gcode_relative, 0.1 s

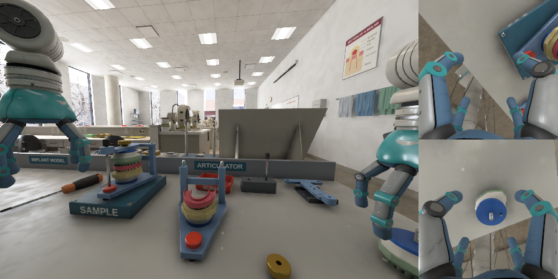R 324 -296 69, 0 0 -100, -99 -12 0, 100, tips 0 -56 124, 58 0 123, 0 57 123, -57 0 123. L 425 257 129, 0 -1 -100, 100 3 0, 96, tips 0 55 123, 54 0 123, 0 -54 123, -55 0 123. Base. Camera 169 -6 202, 99 -7 -11, -7 -100 0

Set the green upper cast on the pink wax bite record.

T1 G91 G1 X0.2 Y0.1 Z-5.8 A0.0 B0.0 C0.0 S102.3
T1 M100 (thumb) 0.0 2.3 -0.4
T1 M100 (index) 2.3 0.0 -0.4
T1 M100 (middle) 0.0 2.0 -0.5
T1 M100 (ring) -2.4 0.0 -0.4
T2 G91 G1 X0.0 Y0.0 Z0.0 A0.0 B0.0 C0.0 S96.0
